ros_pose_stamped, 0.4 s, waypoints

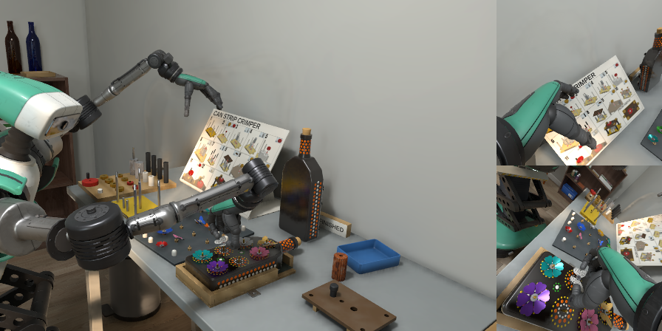R 601 -261 73, 0 0 -100, -32 95 0, 20, tips 17 21 106, 17 70 108, 6 44 71, -10 41 63, -22 40 56. L 666 265 296, 20 -31 -93, -98 -4 -19, 96, tips 15 12 123, 21 -106 124, 4 -106 125, -13 -107 122, -28 -104 102. Base. Camera 354 -1146 555, 31 90 -30, 95 -31 4
right_pose: {position: {x: 0.6012, y: -0.2613, z: 0.0732}, orientation: {x: -0.164, y: 0.986, z: 0.000, w: 0.001}}
right_gripper: {position: 0.0205}
right_thumb: {thumb_x: 0.0170, thumb_y: 0.0213, thumb_z: 0.1061}
right_index: {index_x: 0.0169, index_y: 0.0699, index_z: 0.1078}
right_middle: {middle_x: 0.0062, middle_y: 0.0435, middle_z: 0.0708}
right_ring: {ring_x: -0.0098, ring_y: 0.0411, ring_z: 0.0626}
right_little: {little_x: -0.0216, little_y: 0.0400, little_z: 0.0564}
left_pose: {position: {x: 0.6656, y: 0.2648, z: 0.2959}, orientation: {x: 0.699, y: -0.690, z: 0.182, w: 0.042}}
left_gripper: {position: 0.0960}
left_thumb: {thumb_x: 0.0151, thumb_y: 0.0120, thumb_z: 0.1231}
left_index: {index_x: 0.0211, index_y: -0.1057, index_z: 0.1242}
left_middle: {middle_x: 0.0040, middle_y: -0.1062, middle_z: 0.1253}
left_ring: {ring_x: -0.0125, ring_y: -0.1069, ring_z: 0.1215}
left_little: {little_x: -0.0281, little_y: -0.1044, little_z: 0.1022}
base: {forward: 0.0000, left: 0.0000, turn_left: 0.000}

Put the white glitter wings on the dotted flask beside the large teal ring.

right_pose: {position: {x: 0.6031, y: -0.2619, z: 0.0692}, orientation: {x: -0.177, y: 0.984, z: 0.000, w: 0.001}}
right_gripper: {position: 0.0193}
right_thumb: {thumb_x: 0.0167, thumb_y: 0.0219, thumb_z: 0.1066}
right_index: {index_x: 0.0171, index_y: 0.0693, index_z: 0.1070}
right_middle: {middle_x: 0.0062, middle_y: 0.0435, middle_z: 0.0711}
right_ring: {ring_x: -0.0099, ring_y: 0.0406, ring_z: 0.0629}
right_little: {little_x: -0.0212, little_y: 0.0396, little_z: 0.0567}
left_pose: {position: {x: 0.6661, y: 0.2648, z: 0.2956}, orientation: {x: 0.700, y: -0.690, z: 0.180, w: 0.039}}
base: {forward: -0.0001, left: 0.0000, turn_left: 0.000}
